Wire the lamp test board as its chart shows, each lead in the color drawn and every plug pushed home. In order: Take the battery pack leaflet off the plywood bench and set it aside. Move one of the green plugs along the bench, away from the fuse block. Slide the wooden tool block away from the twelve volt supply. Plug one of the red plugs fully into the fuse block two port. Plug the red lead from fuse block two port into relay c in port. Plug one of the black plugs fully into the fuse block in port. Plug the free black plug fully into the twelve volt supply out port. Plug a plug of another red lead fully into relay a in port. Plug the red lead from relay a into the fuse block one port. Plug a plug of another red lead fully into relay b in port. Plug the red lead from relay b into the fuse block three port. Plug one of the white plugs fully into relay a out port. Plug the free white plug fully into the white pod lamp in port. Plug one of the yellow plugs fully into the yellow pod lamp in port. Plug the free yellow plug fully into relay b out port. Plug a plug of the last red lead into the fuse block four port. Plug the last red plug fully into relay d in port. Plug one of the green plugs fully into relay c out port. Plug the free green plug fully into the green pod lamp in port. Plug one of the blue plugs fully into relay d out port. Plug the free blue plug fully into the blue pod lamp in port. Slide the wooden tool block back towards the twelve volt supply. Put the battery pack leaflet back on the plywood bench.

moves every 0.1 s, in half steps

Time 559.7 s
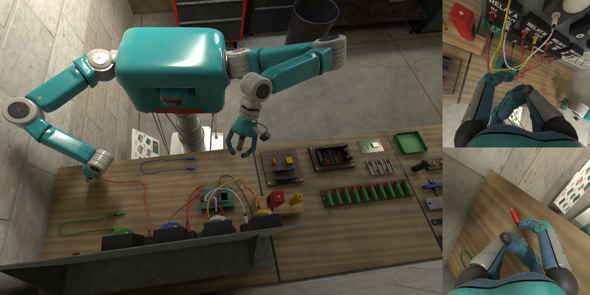C566 R360741326440580506579560492000t500522580i515500623m500493598r485500623e334669355 L516668319482580443476440424000t500478580i515500623m500507598r485500623e587632388

R497506500
hold
R500498503
hold
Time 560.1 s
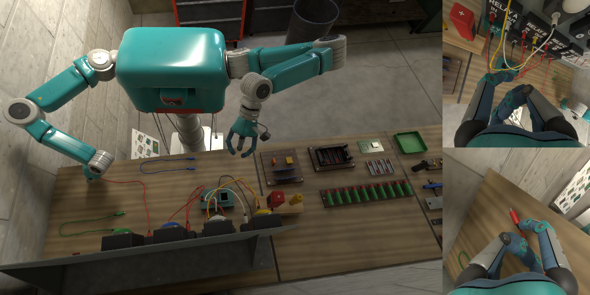C566 R359743326440580506579560492000t500522580i515500623m500493598r485500623e334669356 L516668319482580443476440424000t500478580i515500623m500508598r485500623e587632388

hold
hold
hold
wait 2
R499498501500502500500
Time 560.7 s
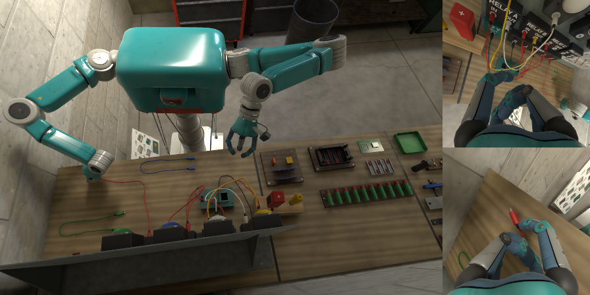C566 R359743326440580506580560492000t500522580i515500623m500493598r485500623e334669356 L516668319482580443476440424000t500478580i515500623m500507598r485500623e587632388

R496502501
R493504501500504500500
R492504500
R492504500500504500500
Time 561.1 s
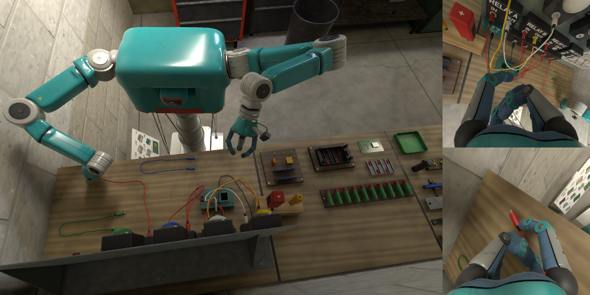C566 R358744326440580507579560490000t500522580i515500623m500493598r485500623e334670356 L516668319482580443476440424000t500478580i515500623m500508597r485500623e587632388

R493504501
R493504501500504500500
R493504501499504501500
R493504501500504500500
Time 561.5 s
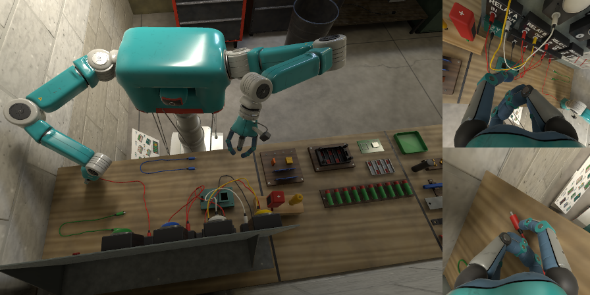C566 R357745326440580509579560488000t500522580i515500623m500493598r485500623e333671356 L516668319482580443476440424000t500478580i515500623m500507598r485500623e587632388

R493506501500504500500
R493506501
R496506501500502500500
R496506501
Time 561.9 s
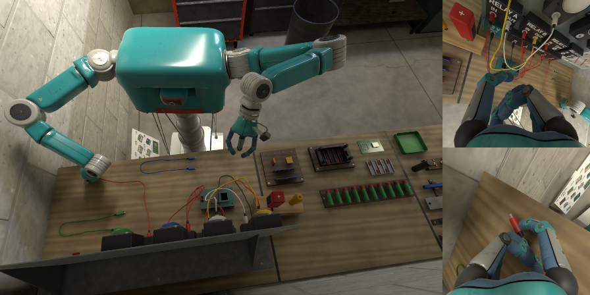C566 R355747326441580510579560486000t500522580i515500623m500493598r485500623e333672357 L516668319482580443476440424000t500478580i515500623m500508598r485500623e587632388

R499508501
R499508501
R500508503
R500504503
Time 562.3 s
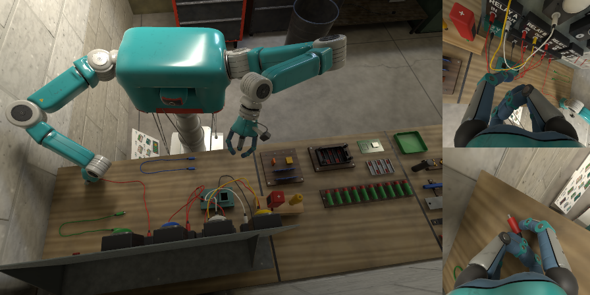C566 R355749326440580510578560486000t500522580i514500622m500492598r485500623e333673356 L516668319482580443476440424000t500478580i515500623m500508598r485500623e587632388

R500498500i501500501r501500501
Ri501500502
Ri502500502r501500502
R500498503
hold
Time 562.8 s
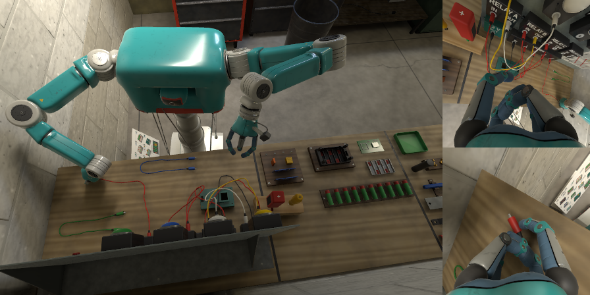C566 R355749326441580510579560486000t500522580i515500624m500493598r486500624e333673356 L516668319482580443476440424000t500478580i515500623m500508598r485500623e587632388

Rr499500500
Ri489500497r512500496
Ri483500492r519500490
hold
Rr514500491
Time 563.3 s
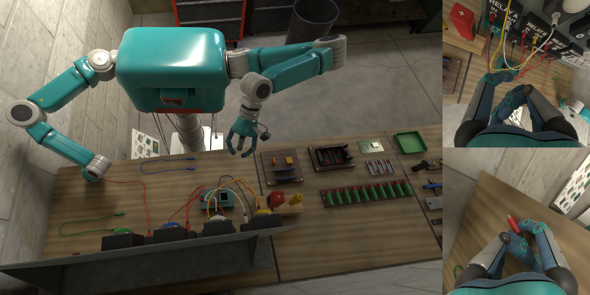C566 R355749326441580510579560486000t500522580i512500624m500492598r491500623e333673356 L516668319482580443476440424000t500478580i515500623m500508598r485500623e587632388

Ri487500493
Rr513500492
hold
hold
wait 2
